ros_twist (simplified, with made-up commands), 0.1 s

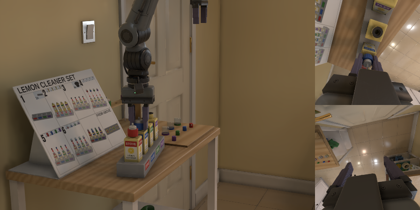R 348 -394 410, 0 0 -100, 0 -100 0, 94. L 201 542 130, 0 0 -100, -95 -32 0, 30. Base. Camera -476 1834 505, 42 -88 -21, -90 -43 -1

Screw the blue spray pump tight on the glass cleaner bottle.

right_twist: {linear: {x: 0.000, y: 0.000, z: 0.000}, angular: {x: 0.00, y: 0.00, z: 0.00}}
right_gripper: {position: 0.094}
left_twist: {linear: {x: 0.007, y: -0.004, z: -0.003}, angular: {x: 0.00, y: 0.00, z: 0.00}}
left_gripper: {position: 0.041}
cmd_vel: {linear: {x: 0.000, y: 0.000}, angular: {z: 0.00}}
